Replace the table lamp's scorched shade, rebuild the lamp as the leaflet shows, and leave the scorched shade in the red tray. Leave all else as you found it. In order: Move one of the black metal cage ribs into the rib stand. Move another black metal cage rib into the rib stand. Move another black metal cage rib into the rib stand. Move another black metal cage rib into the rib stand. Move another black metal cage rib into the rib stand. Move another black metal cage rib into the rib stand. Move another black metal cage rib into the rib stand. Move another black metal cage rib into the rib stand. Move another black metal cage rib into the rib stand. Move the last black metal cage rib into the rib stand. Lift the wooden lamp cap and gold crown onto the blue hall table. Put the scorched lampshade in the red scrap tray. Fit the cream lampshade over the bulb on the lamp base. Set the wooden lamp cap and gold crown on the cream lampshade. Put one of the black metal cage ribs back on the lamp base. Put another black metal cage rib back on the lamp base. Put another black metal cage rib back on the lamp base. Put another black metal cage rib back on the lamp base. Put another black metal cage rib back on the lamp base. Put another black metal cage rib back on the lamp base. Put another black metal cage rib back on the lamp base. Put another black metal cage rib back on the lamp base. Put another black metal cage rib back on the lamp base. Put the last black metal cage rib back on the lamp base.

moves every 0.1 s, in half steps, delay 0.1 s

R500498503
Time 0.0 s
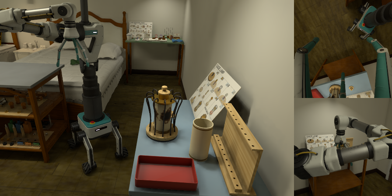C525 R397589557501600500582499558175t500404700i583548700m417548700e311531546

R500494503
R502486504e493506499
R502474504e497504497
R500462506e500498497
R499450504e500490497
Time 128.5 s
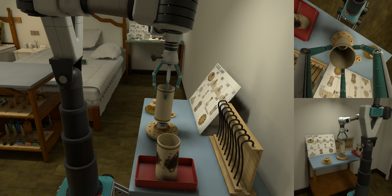C525 R527605475492600497506504600073t500456699i536521699m463521699e519512390

R500538503499500501500
R499522501
R499514501
R500508503
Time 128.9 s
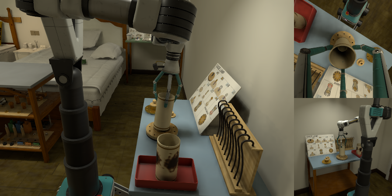C525 R527612475491599496506505600073t500456699i536521699m463521699e519515392

R503504505
R505502507
R503502505501500496500
R496504502503500494500
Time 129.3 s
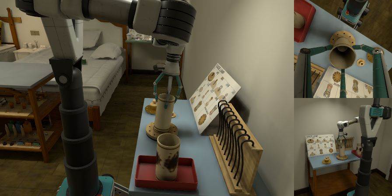C525 R528613475491599496506505600073t500456699i536521699m463521699e519516392

R487504496504500490500
R480506493505500488500
R477506490506500487500
R477506490507500490500
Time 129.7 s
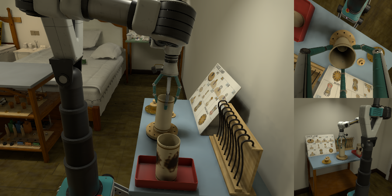C525 R527614475496600498506502600073t500456699i537521699m463521699e518517389

R483504495505500491500
hold
hold
hold
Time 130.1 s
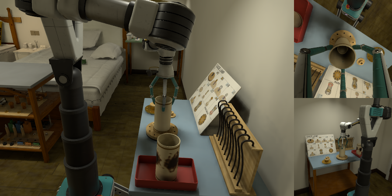C525 R525615474501600501506499600073t500456699i537521699m463521699e517517386

hold
Rt500510499i487491498m512492498
Rt500499500i500500501m500500501
Rt500499501i501500501m499500501
Rt500499501i501501500m499501500
Rt500499501i501501500m499501500
Rt500498500i502501500m498501500
Rt500493500i507504500m494504500
Ri508504500m493504500
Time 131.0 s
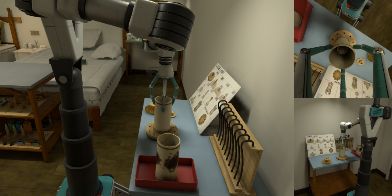C525 R525615474501600501506499600081t500451700i540523700m460523700e517518386

hold
hold
R499486501t500499500i501501500m498501500e501488499
R499466501i501501500e503474494
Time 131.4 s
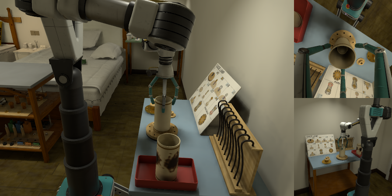C525 R525615474501600501506499600095t500446700i547526700m454526700e517517386

R499442501t500498500i502502500m498501500
R497426503499500501500
R497428503i501501500
R497444503
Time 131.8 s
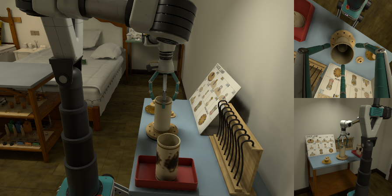C525 R525606474501600501506499600099t500444700i548528700m452527700e518511385

R497466500
R499482501
hold
hold
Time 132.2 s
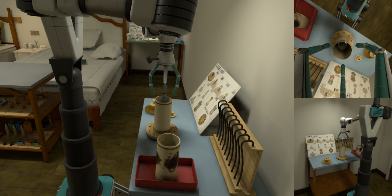C525 R525600474500600500506500600099t500444700i548528700m452527700e518508385

hold
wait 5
R495486520
R495476544
R493474588
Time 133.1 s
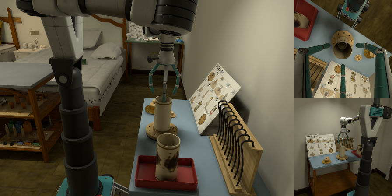C525 R525600475500600500506500600099t500444700i548528700m452527700e519508387

R490484625t500502500i498499500m502499500e523500612
R485502645t500503500i495497500m504498500e520512633
R484518644t500509499i488493499m512493499e511520634
R485530621t500504500i497498500m503499500e503526613
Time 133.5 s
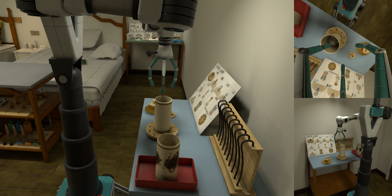C525 R523598494500600500506500600092t500446700i545526700m455526700e522509408

R488536597t500505500i497498500m503498500e498524589
R490540574t500505500i497498500m503499500e494528570
R491542561t500507498m506497495
R489544554t500507493i496498496
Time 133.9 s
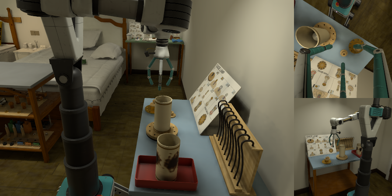C525 R522604510500600499506501600077t500455699i538522699m462522699e521513422

R490548550t500506488i494497485m505497487
R488552549t500505487i492496477m504497487
R488556549t500506482i496497483m505497482
R490562553t500510481i498498487m507496482
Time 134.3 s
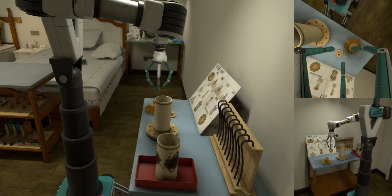C525 R520612518500600500506500600057t500464685i528517680m470518684e519519430

R488570559t500504487i497498490m503498487
R485586567t500504494i496498493m502499494
R487596572i496498497m502499498
R489586557t500503498i497499498m503498498e463548569
